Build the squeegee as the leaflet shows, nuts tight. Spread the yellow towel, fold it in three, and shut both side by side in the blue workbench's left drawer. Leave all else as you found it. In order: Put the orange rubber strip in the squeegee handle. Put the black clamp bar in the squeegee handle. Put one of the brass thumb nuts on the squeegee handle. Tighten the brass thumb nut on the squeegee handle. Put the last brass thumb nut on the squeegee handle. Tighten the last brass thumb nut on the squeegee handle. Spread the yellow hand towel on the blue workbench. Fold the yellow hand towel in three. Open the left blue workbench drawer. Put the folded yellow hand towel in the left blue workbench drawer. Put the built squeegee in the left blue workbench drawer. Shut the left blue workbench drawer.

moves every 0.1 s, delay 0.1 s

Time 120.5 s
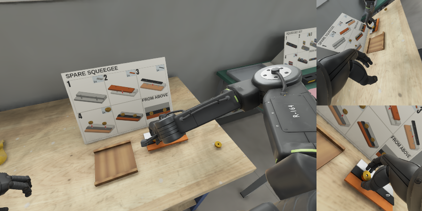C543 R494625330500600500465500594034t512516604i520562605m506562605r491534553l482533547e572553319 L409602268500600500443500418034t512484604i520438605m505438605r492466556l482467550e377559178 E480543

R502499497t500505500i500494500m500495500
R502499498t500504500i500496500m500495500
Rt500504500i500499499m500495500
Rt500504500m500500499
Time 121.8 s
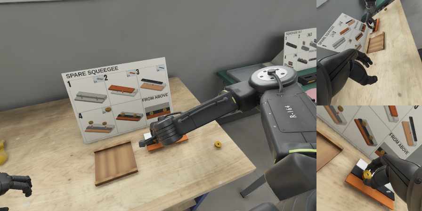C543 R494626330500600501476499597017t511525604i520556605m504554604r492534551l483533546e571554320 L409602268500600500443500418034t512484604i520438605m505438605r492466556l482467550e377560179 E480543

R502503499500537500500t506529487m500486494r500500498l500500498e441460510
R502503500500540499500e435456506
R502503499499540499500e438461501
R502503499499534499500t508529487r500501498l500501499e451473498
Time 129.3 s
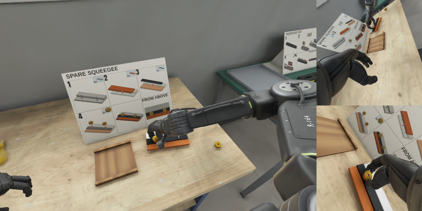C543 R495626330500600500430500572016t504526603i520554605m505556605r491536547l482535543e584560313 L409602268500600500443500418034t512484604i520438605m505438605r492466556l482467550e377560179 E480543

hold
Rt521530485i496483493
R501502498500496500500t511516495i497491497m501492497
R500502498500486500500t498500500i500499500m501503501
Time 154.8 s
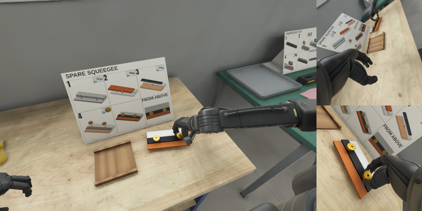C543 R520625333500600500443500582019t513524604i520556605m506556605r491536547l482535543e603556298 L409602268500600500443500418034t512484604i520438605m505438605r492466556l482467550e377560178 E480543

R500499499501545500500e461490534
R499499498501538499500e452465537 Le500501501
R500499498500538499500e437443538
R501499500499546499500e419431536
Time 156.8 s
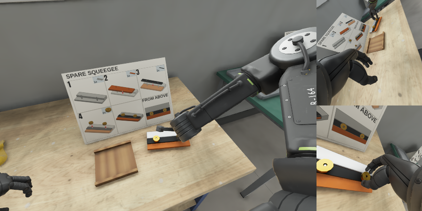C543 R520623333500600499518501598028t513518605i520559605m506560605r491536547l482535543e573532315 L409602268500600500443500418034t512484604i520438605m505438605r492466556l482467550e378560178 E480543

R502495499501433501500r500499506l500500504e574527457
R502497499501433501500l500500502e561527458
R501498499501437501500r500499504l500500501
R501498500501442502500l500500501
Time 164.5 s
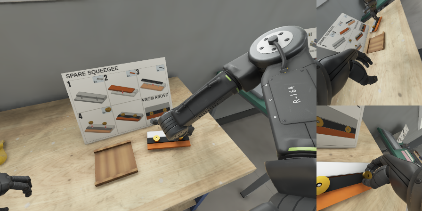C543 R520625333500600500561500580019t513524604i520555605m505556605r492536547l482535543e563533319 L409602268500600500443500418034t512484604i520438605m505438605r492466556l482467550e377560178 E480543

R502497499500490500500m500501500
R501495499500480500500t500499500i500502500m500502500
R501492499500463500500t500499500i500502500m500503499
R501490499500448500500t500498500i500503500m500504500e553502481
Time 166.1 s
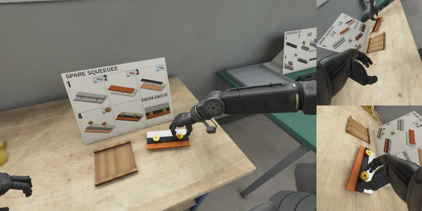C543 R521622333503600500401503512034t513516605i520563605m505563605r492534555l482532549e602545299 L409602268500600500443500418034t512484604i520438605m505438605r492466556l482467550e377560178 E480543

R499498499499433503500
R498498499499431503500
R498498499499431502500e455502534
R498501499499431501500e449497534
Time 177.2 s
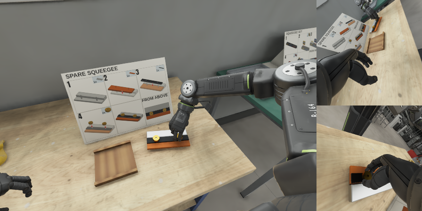C543 R520625333500600500448500414020t512522604i520554605m505555606r492534552l483533547e584549313 L409602268500600500443500418034t512484604i520438605m505438605r492466556l482467550e377560178 E480543

R501499500500562502500m500489496r500500498
R501499499500554502500r500500498l500500498e532503472
R501499499500546501500r500501498l500501498e525506477
R501499499500538501500
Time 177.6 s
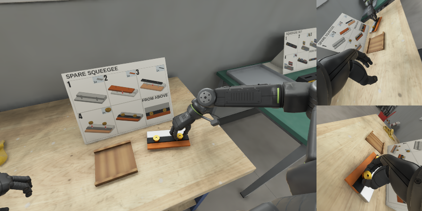C543 R520625333500600500402500480019t513523604i521555605m506555606r492534549l482533545e598551303 L409602268500600500443500418034t512484604i520438605m505438605r492466556l482467550e377560178 E480543

R501499499501533501500e515506485
R501499499501530501500
R501499499501528500500i498491497r499501499l500501499
R500499499500528500500
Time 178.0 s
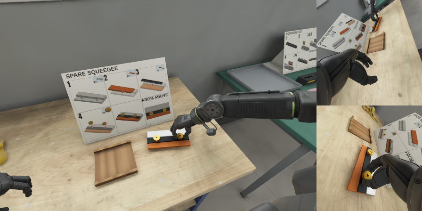C543 R520625333500600500402500520019t513523604i521555605m506555606r492535548l482534543e604552297 L409602268500600500443500418034t512484604i520438605m505438605r492466556l482467550e377560178 E480543

R500499499500529500500
R500499499500532501500
R501499499500536501500
R501499499501542501500
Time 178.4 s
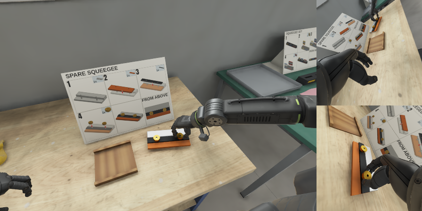C543 R520625333500600500412500547019t513522604i521554605m506555606r491536547l482535543e605554295 L409602268500600500443500418034t512484604i520438605m505438605r492466556l482467550e377560178 E480543

R500499499501548501500
R500499499501555500500
R500499499501559500500e470506531
R501498499502555500500
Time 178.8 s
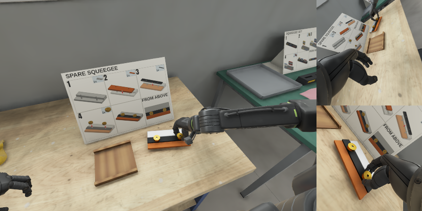C543 R520625333500600500450500586019t513522604i520554605m506555606r491536547l482535543e603556298 L409602268500600500443500418034t512484604i520438605m505438605r492466556l482467550e377560178 E480543

R500499499501546500500e461488535
R499499498501539500500e450462538 Le500502500
R500499499500539499500e433438540
R501499500499548499500e417430536
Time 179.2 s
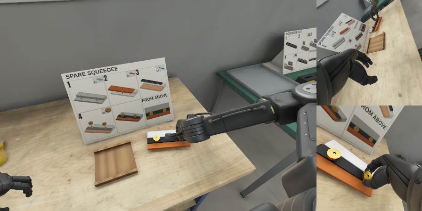C543 R520626333498600501503499600019t512522604i520554605m506555606r491536547l482535543e591554309 L409602268500600500443500418034t512484604i520438605m505438605r492466556l482467550e377560178 E480543

R502499501499549498500t504518495i498492498e420441526 Le500497501
R503499501500537498500
R502499500
hold
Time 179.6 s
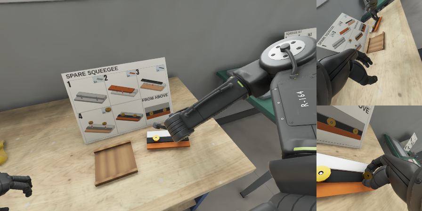C543 R520625333499600500549500587019t512522604i520554605m506555606r491536547l482535543e569536318 L409602268500600500443500418034t512484604i520438605m505438605r492466556l482467550e377560179 E480543

hold
Rt504517494i499494498m499491496
Rt502512497i499496499m499494498
R502500500500499499500t501505499i500498499m500498499
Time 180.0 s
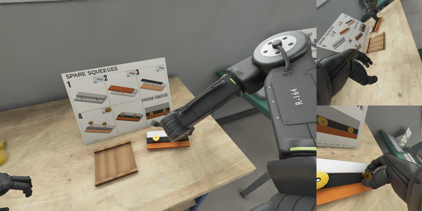C543 R520625333499600501555500583020t513522605i520554605m506554606r491536547l482535543e566535319 L409602268500600500443500418034t512484604i520438605m505438605r492466556l482467550e377560178 E480543

R502499500500497500500t499500500i500501500m501500500e499496499
R502498499500491500500t500499500m501501500
R501496499500482500500t500499500i500502500m500502500
R501493499500467500500t500499500i500502500m500503500
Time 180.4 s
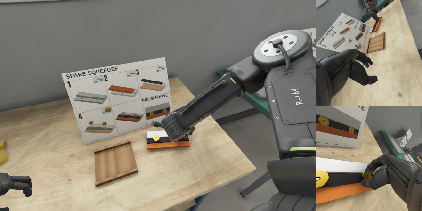C543 R520625333500600500553500585022t513519605i520555605m506555606r491536547l482535543e566534318 L409602268500600500443500418034t512484604i520438605m505438605r492466556l482467550e377560178 E480543

R502491499499452500500t499497500i500505500m500505500e550500480
R502490499500441500500t499495499i500507500m500507499r500498502l500499501e570513470
R502492499500435500500t499496499r500498505l500498505e579525461
R502495499501433501500t499499500i500503500m499503500r500499504l500499504e572528457
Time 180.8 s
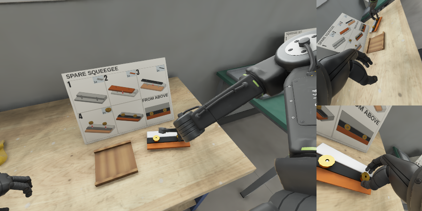C543 R520623333500600499509501600031t513516605i520560605m506560606r491535547l482535543e579533313 L409602268500600500443500418034t512484604i520438605m505438605r492466556l482467550e378560178 E480543

R502497499501433501500t500501500l501498503e559528458
R501498500501437501500r500500502l501500503
R501498500501442502500l501500503
R500497501501447502500t500501500
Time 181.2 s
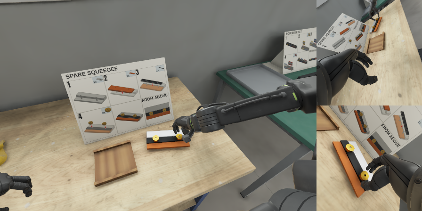C543 R520622332502600498439503579035t513515604i520563605m505563606r491534552l482533547e599541301 L409602268500600500443500418034t512484604i520438605m505438605r492466556l482467550e377560178 E480543

R500497502501451503500r500500502e506507495
R499497503501453503500l500500501e501512501
R499498502500452502500e499521505
R499498501500446502500r500500502e493525511
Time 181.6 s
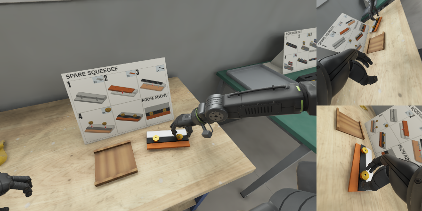C543 R521622333502600500405502533034t513516604i520563605m505563606r491534554l482533550e602544298 L409602268500600500443500418034t512484604i520438605m505438605r492466556l482467550e377560178 E480543

R499498499499439502500
R499498499499434502500
R498498499499433502500
R498498499499433502500e457501533
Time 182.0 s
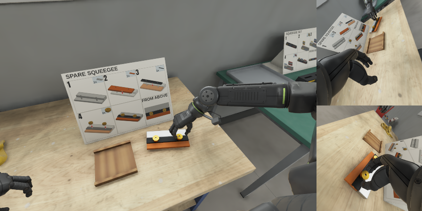C543 R521622333502600500405502469034t513516604i520563605m505563606r491534556l482533550e597551303 L409602268500600500443500418034t512484604i520438605m505438605r492466556l482467550e377560178 E480543

R499500498499433501500
R499503499500432500500e446492532
R499507499500432500500e437480531
R499509499500432499500e427463527
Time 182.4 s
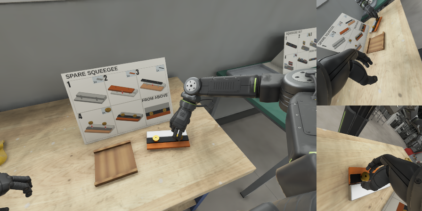C543 R520622333499600500452500412034t513516604i520563605m505563606r491534556l482533550e584551313 L409602268500600500443500418034t512484604i520438605m505438605r492466556l482467550e377560178 E480543

R501508500500439499500e429461520
R502504501501458498500e450469510
Re472483504
hold
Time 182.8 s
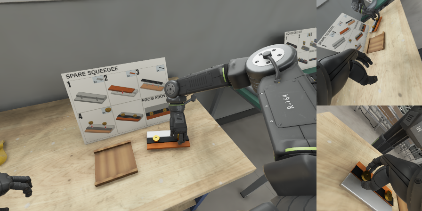C543 R520625332499600499513499401034t513516604i520563605m505563606r491534556l482533550e563541320 L409602268500600500443500418034t512484604i520438605m505438605r492466556l482467550e377560178 E480543

R503500500
hold
Rt500501500i500499500m500498500
Rt500505500i500495500m500494500
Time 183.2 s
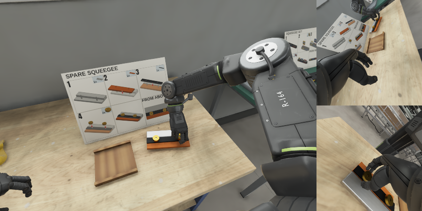C543 R520625333500600500525500403034t513516604i520563605m505563606r491534556l482533550e560539321 L409602268500600500443500418034t512484604i520438605m505438605r492466556l482467550e377560178 E480543

R500500500
Ri500495500m500494500
Rt500504500i500495500m500499499
Rt500504500i500495500m500499499
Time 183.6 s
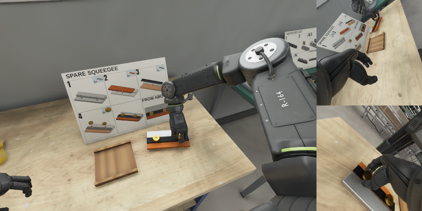C543 R520625333500600500525500403025t513520604i520558605m505558606r491534556l482533550e560539321 L409602268500600500443500418034t512484604i520438605m505438605r492466556l482467550e377560178 E480543

Ri500499500
R500499499500504500500t499500500i500498500
R501499499500511500500t500506498i499495498m500495498r500500499l500500499
R501499498500528501500t501513496i499491497m500492497r500500497l500500498
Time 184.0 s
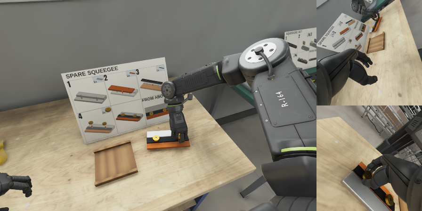C543 R520625333500600500524500403022t513523605i520557606m505559605r491534556l482533550e560539321 L409602268500600500443500418034t512484604i520438605m505438605r492466556l482467550e377560178 E480543

R501500498500547501500t502517495i498489497m500491497l501500498e543519491
R501499498499561501500l501500498e557527485
R501499499499568501500r500500498l501501498e567532476
R502499499499570501500r500500498e567532469
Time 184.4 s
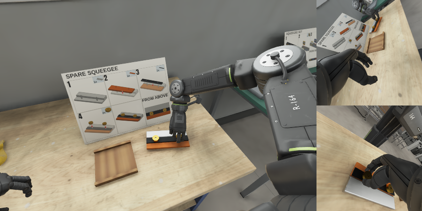C543 R520626332500600500481500402019t513524604i520554605m505557605r491534553l482533548e572543318 L409602268500600500443500418034t512484604i520438605m505438605r492466556l482467550e377560178 E480543

R501499500500571501500r500500498l500500498
R501498500500569501500r500500498l500500498
R501498500500564502500
R501499500500556502500r500500498l500500498
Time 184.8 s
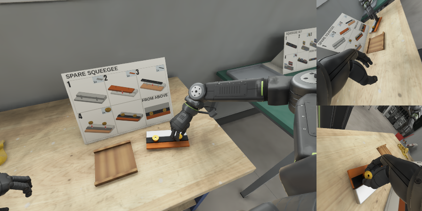C543 R520625332501600500417501444019t512524604i520555605m505557605r491534551l482534546e591551308 L409602268500600500443500418034t512484604i520438605m505438605r492466556l482467550e377560178 E480543

R500499499500548502500e527506476
R500499499500540501500
R500499499500535501500t503516495r500501498l500501499
R501499499501531501500e512505488
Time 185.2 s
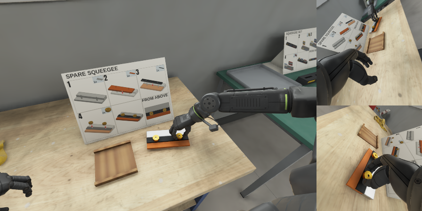C543 R520625333500600500400500500019t512524604i520555605m505557605r492534549l482534544e601552300 L409602268500600500443500418034t512484604i520438605m505438605r492466556l482467550e377560178 E480543

R501499499501528501500
R501499499500528500500
R501499500500529500500
R501499500500532500500
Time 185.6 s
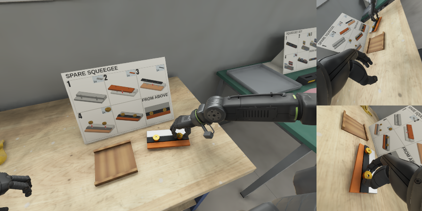C543 R520625333500600500404500529019t512524604i520555605m505557605r492535548l482535543e604553296 L409602268500600500443500418034t512484604i520438605m505438605r492466556l482467550e377560178 E480543

R501499499501535501500
R500499499501540501500
R500499499501546501500
R500499499501553501500
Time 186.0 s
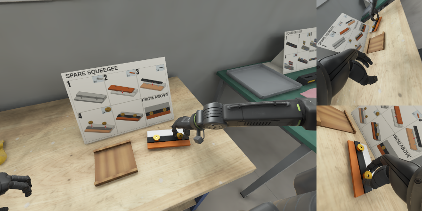C543 R520625333500600500425500566019t512524604i520555605m505557605r492535548l482535543e605555295 L409602268500600500443500418034t512484604i520438605m505438605r492466556l482467550e377560178 E480543

R501499499501559501500e472507528
R501498500502557500500
R500499499501549500500e461494535
R499499499501541500500e450467539 Le500501501
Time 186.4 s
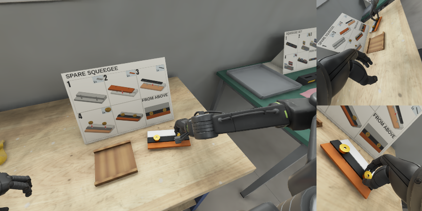C543 R520625333500600500468500595019t513524604i520555606m505557605r492535548l482535543e598557302 L409602268500600500443500418034t512484604i520438605m505438605r492466556l482467550e377560178 E480543

R500499498500539499500e437443540
R501499499499546499500e418429538 Le499499501
R503499500499551498500t505516495m499491497r500501499e416437528
R503499501500540498500
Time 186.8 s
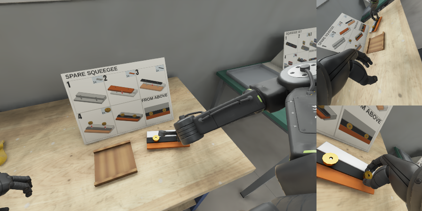C543 R519626332498600500523500597019t511525604i520555605m505557605r492535547l482535543e580545315 L409602268500600500443500418034t512484604i520438605m505438605r492466556l482467550e377560178 E480543

R503499500e464479507
hold
hold
R502499500499501499500t502516495m500493498r500501500
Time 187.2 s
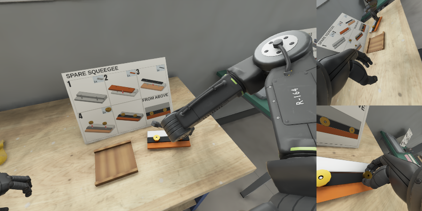C543 R520625332499600501554500584019t514524604i520555605m504556605r492535547l482535543e566534319 L409602268500600500443500418034t512484604i520438605m505438605r492466556l482467550e377560178 E480543

hold
hold
Rt500516495m500494498
R502500499500499500500t500508498i500496499m500497499
